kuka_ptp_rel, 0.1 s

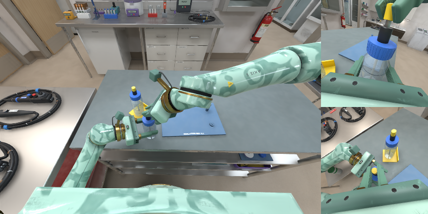R joints 101 26 -104 129 -139 53 38, 363 55 191, 26 62 -74, 91 -40 -1, 15. L joints -6 14 -12 118 -122 68 -83, 366 41 78, 34 -91 -22, -94 -35 0, 57. Torso joints 403. Camera 119 2 533, 61 1 -79, 2 -100 0

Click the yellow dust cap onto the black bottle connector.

R: PTP_REL {A1 -0.11, A2 -0.03, A3 -0.05, A4 -0.04, A5 -0.15, A6 -0.01, A7 0.03}
R: GRIP(0.3)
L: GRIP(47.5)
